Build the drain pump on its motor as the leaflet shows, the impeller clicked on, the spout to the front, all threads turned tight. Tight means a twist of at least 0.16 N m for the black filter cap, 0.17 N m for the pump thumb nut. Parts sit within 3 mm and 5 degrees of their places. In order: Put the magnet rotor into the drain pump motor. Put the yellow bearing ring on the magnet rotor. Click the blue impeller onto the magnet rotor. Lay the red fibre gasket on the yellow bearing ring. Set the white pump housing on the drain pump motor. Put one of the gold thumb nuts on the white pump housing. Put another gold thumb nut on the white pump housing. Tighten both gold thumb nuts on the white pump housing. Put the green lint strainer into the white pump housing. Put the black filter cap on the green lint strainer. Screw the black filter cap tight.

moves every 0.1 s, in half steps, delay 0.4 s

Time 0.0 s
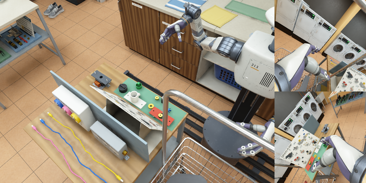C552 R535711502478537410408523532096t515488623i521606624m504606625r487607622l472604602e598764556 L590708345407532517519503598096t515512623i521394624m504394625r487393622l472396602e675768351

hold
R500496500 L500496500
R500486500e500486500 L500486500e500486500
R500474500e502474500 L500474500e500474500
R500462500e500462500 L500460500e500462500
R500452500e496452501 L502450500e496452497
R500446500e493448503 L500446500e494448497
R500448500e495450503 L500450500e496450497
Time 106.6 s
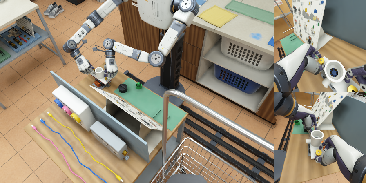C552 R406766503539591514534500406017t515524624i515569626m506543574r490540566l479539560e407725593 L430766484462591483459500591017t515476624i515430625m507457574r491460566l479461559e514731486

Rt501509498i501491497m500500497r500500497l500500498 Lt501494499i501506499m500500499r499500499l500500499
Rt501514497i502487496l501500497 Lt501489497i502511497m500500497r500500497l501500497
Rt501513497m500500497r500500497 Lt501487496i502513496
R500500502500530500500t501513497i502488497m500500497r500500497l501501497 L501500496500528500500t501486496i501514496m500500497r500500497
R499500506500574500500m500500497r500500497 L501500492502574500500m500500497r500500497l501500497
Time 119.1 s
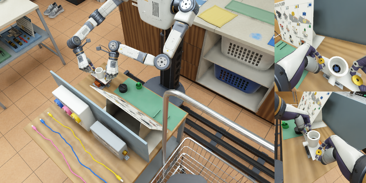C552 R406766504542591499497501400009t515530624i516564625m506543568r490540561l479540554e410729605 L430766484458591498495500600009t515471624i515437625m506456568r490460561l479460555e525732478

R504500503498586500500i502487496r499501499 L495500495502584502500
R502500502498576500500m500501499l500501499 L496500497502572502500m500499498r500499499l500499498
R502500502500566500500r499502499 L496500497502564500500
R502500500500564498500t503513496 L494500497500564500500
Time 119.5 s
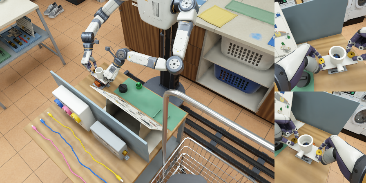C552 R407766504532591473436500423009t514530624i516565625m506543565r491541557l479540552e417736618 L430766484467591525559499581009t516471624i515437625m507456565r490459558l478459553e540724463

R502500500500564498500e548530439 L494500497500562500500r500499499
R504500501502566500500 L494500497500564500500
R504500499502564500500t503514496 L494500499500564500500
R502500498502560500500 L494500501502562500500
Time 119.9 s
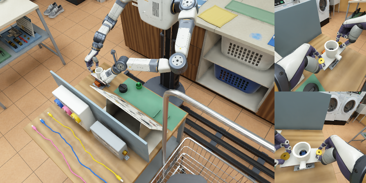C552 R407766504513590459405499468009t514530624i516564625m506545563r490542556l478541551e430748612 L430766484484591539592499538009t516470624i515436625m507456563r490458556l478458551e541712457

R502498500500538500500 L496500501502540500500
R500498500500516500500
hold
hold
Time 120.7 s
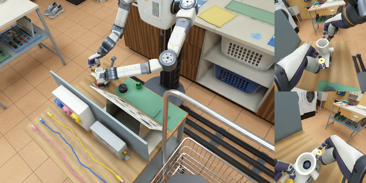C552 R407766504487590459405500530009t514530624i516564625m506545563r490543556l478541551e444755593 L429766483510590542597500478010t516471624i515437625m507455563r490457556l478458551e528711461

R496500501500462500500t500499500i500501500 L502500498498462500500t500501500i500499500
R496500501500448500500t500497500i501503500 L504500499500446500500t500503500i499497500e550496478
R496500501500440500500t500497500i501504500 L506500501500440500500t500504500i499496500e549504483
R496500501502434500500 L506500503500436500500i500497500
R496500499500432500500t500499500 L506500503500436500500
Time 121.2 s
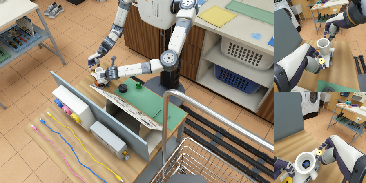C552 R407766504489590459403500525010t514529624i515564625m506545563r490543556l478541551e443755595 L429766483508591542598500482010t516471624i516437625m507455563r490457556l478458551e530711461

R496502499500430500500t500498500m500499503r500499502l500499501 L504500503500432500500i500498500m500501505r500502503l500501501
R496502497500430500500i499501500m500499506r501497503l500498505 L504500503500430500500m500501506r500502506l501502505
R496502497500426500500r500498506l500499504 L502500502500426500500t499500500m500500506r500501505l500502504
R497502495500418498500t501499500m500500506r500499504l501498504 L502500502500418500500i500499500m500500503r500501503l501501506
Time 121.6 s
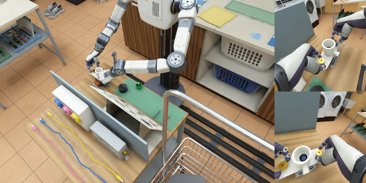C552 R407766504508591459402500479016t514526624i516568625m506545563r490543556l478541551e434751607 L430766483489591540596499528017t516476624i515433625m507455563r490457556l478458551e539711457

R495502495500410498500m500500503l501499504 L502500502500408500500m500500502r500499504e462558551
R493500495500406500500m500500502r500501504l501499504 L503500505500404500500m500500502l501501504
R495500495500406500500m500500502l500501503 L501500506498404500500m500500502r500499503l500500502e427544565
R497500493500404498500m500500502r500500502l500500502 L501502506498402500500m500500502r500500502
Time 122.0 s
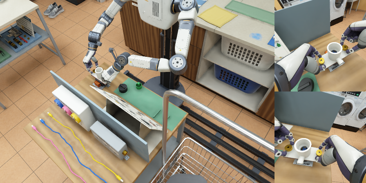C552 R407766504527591469425500434017t514524624i516569625m506544568r490540560l478540555e422742616 L430766484471591530571499570018t516476624i515431625m507456569r490459561l478460555e542719460

R500500490500396498500m500500502r500500502 L499502506498396498500m500500502l500500501e401526590
R502498490498402500500m500500502 L501502508500402498500m499500502r500501501
R503496494496438499500r500499501 L501502508500438498500m499500502
R502498500498476500500 Lm500500502
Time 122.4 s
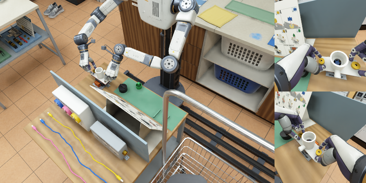C552 R406767504540591493480501402018t515524624i515569625m506543571r490541564l478539559e411730612 L430766484458590506513500599018t515476624i515430625m507456571r490459565l479461559e532729471

L502500500498496498500
L502498500
hold
hold
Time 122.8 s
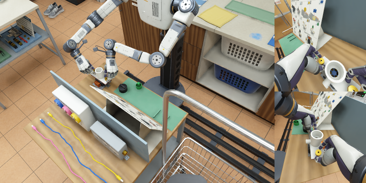C552 R406766503540591514534499406017t515524624i515569625m506543573r490540566l478539560e408726594 L430766484461590483459499591018t515476624i515430625m506457573r490459566l479461560e516734487

hold
R500500500
R500502500
hold
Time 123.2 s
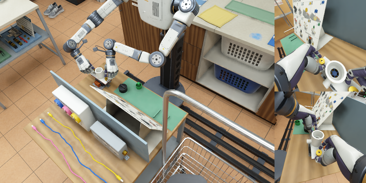C552 R407766503539591514535499406017t515524624i515569625m506543574r490540566l478539559e408725593 L431766484462591482459500591018t515476624i515430625m507457574r490460566l479461560e515733488

L500500500
hold
hold
Rt500502500 Lt500498500i500501500
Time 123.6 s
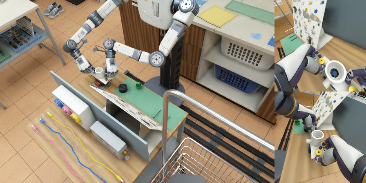C552 R406766503539591514535499406017t515524624i515569625m506543574r490540566l478539559e408726593 L431766484462591482459500591018t515476624i515430625m507457574r490460566l479461560e515733488

Rt500504500i500497500 Lt500495500i500504500
Rt500504500
Rt500504500i500497500 Lt500496500i500504500
Rt500504500i500497500 Lt500501500i500504500
Ri500497500 Lt500497499i500502499
Rt500498500i500497500 Lt501493498i501506498m500500498r500500498l500500498
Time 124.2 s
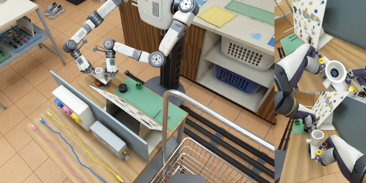C552 R406766503539591514535499406016t515525624i515569625m506543574r490540566l478539559e408726593 L431766484462591482459500591016t515474624i515431625m507457574r490460566l479461560e515733488

R500500498t500504499i500497499 Lt501487497i502510497m500500497r500500497l501500497
Rt501510498i501493498m500500498r500501498l501501498 Lt501486496i502511497
Rt501515496i501488496m500500497r500500497 Lm500500497r500500497l501499497
R500500500500502500500m500500497l501501497 Li501511497m500500497r500500497
R500500502500534500500t501514496i502488497m500500497r500500497 L501500496500534500500m500500497l500500498
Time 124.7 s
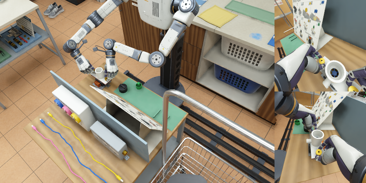C552 R406766503539591514535499406011t515528625i516565625m506543574r490540566l478539559e408726593 L431766484462591483459500591011t515472624i515435625m507457574r490460566l479461559e515733488

R499502506500580500500m500500497r500500497l501500498 L502500490502580500500m500500497r499500497l500500498e575486421
R503500509500604500500m500500497l500500498e527542612 L502498490502604500500m500500497l500500498e599474400
R503500509500604500500m500500497r500500497l500500498e547554590 L502500490500606500500e597464410
R503502507500600498500e553554565 L497500491500602500500m500500497r500499498l500499498e585458424
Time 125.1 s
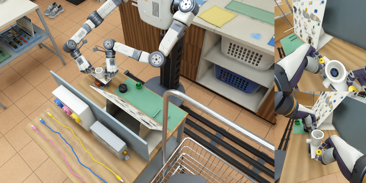C552 R406766503539591514534500406009t515530624i515564625m506543571r490540563l479540557e408726593 L430766484462591483459500591009t515470624i516436625m507456570r491460562l479460556e515733488

R503502507498598500500i501487496m500500497r500501497l500501498 L497500491502600500500e571448432
R505502505498598500500 L497500493502600500500e554440442
R505500505498594500500 L495500495502594502500m500499498r500499498l500499499
R504500503500582500500t504513497m500501498r500501498l500501498 L496500497502580502500
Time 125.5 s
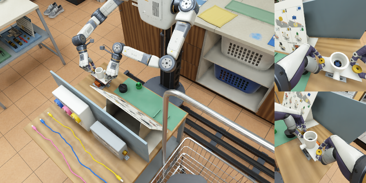C552 R406767504540591489473500404008t513530624i516564625m506543568r490540560l479540555e413733612 L430766484459591508520500598009t515471624i515436625m507456566r490460559l479460553e531729471

R504500503500570500500 L496500497502568500500
R504500503500564500500 L496500497502564500500t501488497r500498499
R504500503502564500500m500501499r499502499 L494500497502562500500
R504500501502564500500 L494500499500562500500
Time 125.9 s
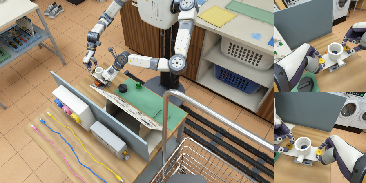C552 R407767504527590467424500436008t514530624i516564625m507543565r490541558l479541553e425744616 L430766483472591530572499569009t515470624i515436625m507456564r490459557l478459552e542718460

R506500499502564500500 L494500499500562500500
R506500499502562500500i501489497e541514430 L494498501502564500500
R504500499500550500500e519504446 L496498501502552502500
R502500498500526500500
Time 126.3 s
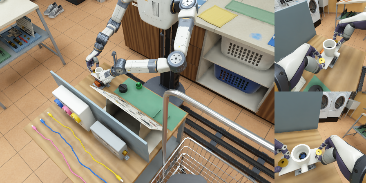C552 R407767505506590457401500485009t515530624i516564625m507545563r490542556l478542551e438753607 L430766483492591541598499522009t516470624i515436625m507455563r490457556l478458551e539709456

Rt503512497i502490497
Rt503511497 L500498502500502500500
Ri502491497
hold
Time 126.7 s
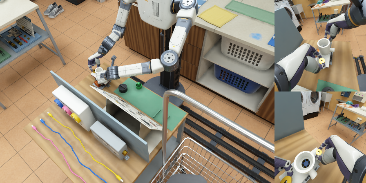C552 R407767504488590459404500527010t515530624i515564625m507545563r490543556l478542551e446756594 L430766483509590542598500480010t516470624i515436625m507455563r490457556l478458551e529711460

R498500500500496500500t502508498i501493498 L500500500500496500500t500490498i502509498
R498500502500480500500t501503499i500497499 L502500500498480500500t500497499i501503499
R496500501500462500500t500499500i500501500 L504500501498462500500t500501500i500499500
R494500501500446500500t500497500i500503500 L506500501500446500500t500503500i499497500e550494478
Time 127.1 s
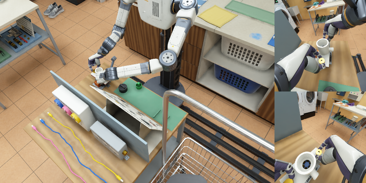C552 R407767504487590459405500530010t515530624i516564625m507545563r490543556l478542551e446756593 L430766483510590542597500477010t516470624i515436625m507455563r490457556l478458551e528711461

R494500501500436500500t499496500i500505500 L506500501500436500500t501503500i500497500e549508485
R494500501500432500500 L506502503500432500500i500498500e547532499
R496500499500430500500i500501500 L504500503502430500500e537548512
R496498499500428500500t500498500i500500501m500499505r500498504l501498502 L504500501500428500500t500502500m500501503r500501502l500501501
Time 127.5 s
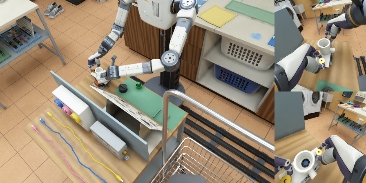C552 R407767504491590458402500521011t516529624i516565625m507545563r490543556l478542551e443755597 L430766483506591542599500486011t515471624i516436625m507455563r490457556l478458551e532710459

R494500497500426500500m500498507l501498506 L504500501500426500500m500501504l500501502
R494502497500420500500t500499500m500499508r500498507l500499504 L504500503500420500500i500499500m500501506r500503503l501501504
R495500495500412500500m500500506r500500504l500499503 L504500503500412500500r500502503l501501504
R493500495500406500500m500500505r500500502l500500502 L501500504498404500500m500500504r500502503l501501504e452556559
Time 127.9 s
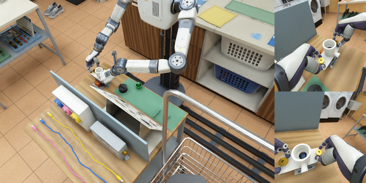C552 R407767504512591459404500471017t515525625i516569625m507545563r490543556l478542551e432750610 L430766484486591540594499535015t516474624i516432625m507455563r490457556l478458551e542716458

R493498493500404500500m500500502r500500502 L501502506498402500500m499500504r500502503e431544564
R495500493500404498500m500500502r500500502l501500502 L501502506498402498500i500499500m499500504r500501503l500501502e415528566
R497500491500398498500r500500502 L501502506500396498500l500500502
R500498490500392500500r500500502l500500502 L499502508500390498500m500500502r500500502e391508590
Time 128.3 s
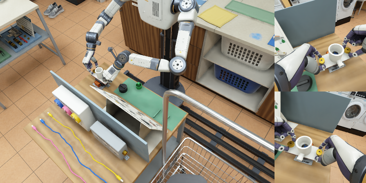C552 R407767504531591473435500424018t515524624i516569626m507544571r490541562l478540556e419738617 L431766484466590526561499580017t515476624i515431625m507457568r490459559l478460555e542727465

R501494492498418500500l500500502 L500502510498418498500r500500502l500500502e414494568
R503496496498458500500r500499501 L499500506498460498500
Lr500500502
Lm500499501r500499501
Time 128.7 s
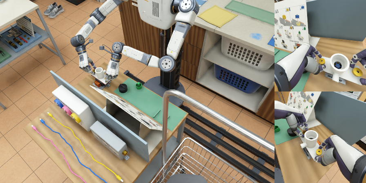C552 R406767504542591500498501400018t515524624i516569626m507543574r490541564l479539558e409729606 L430765484457590498495499600017t515476624i516430625m506457573r490461562l478461558e526734479

L502500500500500498500r500499501l501500500
R498500500t500506500i500493500 Lt499496500i499503500
hold
Lt500496500i500504500
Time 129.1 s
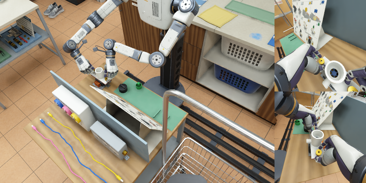C552 R406766503540591514535499406018t515524624i516569626m507543574r490540566l478539560e408726593 L430766484461590483459500591017t515476624i516430625m506457573r490461565l478461560e516734488

Rt500502499i500495498 Lt500501500i500504500
Rt501506498i501491497m500500498r500500499l501500498 Li500504500
Rt501508498i501490497m500500497r500500497l501500497 Lt500499500i500499500
Rt501510498i502489497 Lt501494499i501503499m500500499l500500499
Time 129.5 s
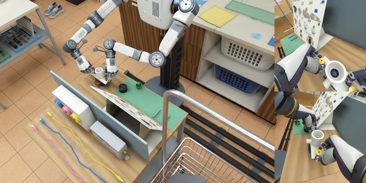C552 R407766503539591514535500406014t515526625i516566626m507543574r490540566l478539560e408726593 L431766484462591483459500591016t515474624i515431625m506456574r490460566l479461560e515734488

Rt501514497i502486496m500500497r500500497l501500497 Lt501488498i501509498m500500497r500500498l500500497
Rt501514496m500500497r500500497 Lt501485496i501513496r500500497
Rm500500497l501500498 Lm500500497
R500500500500514500500t500511497i502487496m500500497r500500497l500500498 L500500498500514500500t502485496i502512496m500500497r500500497l501499497
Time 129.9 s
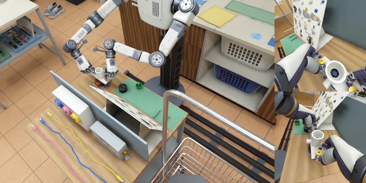C552 R407766503539591514535500406010t515528624i515563625m507544573r490540565l479539558e408726593 L431766484462591483459500591013t515474624i515435625m506456574r490460566l479461560e515734488

R499502504500556500500t500509498i502488497m500500497l500500498 L501500494500556500500m500500497r500500497
R501502508500596500500i501490497m500500497r500501497l500500498e519536608 L502500490500594500500m500500497e589486411
R503500509500608500500t500509498m500500497l500501498e549562601 L502500490500608500500t501486496m500500497r500500497l500500498e600470402
R503502509500604500500t501508498i501491497m500500497r500501498e565568573 L497500491500606500500e593460413
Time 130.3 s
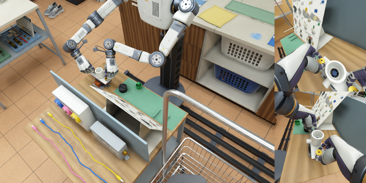C552 R407766503539591514535500406009t515529624i515563626m507544569r490540561l479539555e408726593 L431766484462591483459500591010t515471624i515437625m506456571r491460563l479461557e515734488

R501502506498602500500t503506499m500501498r500501499e567564549 L495500491502604500500m500500497r499499497l500500498e581452426
R503502507498604500500i501492498r500502499l500501499 L495500493502606500500e563442433
R505502505498602500500t502508498i501490497 L495500495502602500500m500500497l500499498
R503500505498588500500t502509498i502489497l500501499 L494500497502586502500
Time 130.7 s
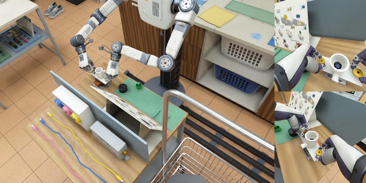C552 R407766504541591493482500402009t513529624i515564626m507544565r490540558l479540553e412733609 L431766484459591505511500599010t516471624i516437625m506456568r491460560l479460554e529731474

R504500503498574500500r499501499 L496500497502572502500m500499498r500499499l500499499
R504500503500568500500 L496500499502566500500
R504500503500566500500m500500499 L494500499500564500500
R506500501500566500500 L494500499500564500500i502514496r500498499
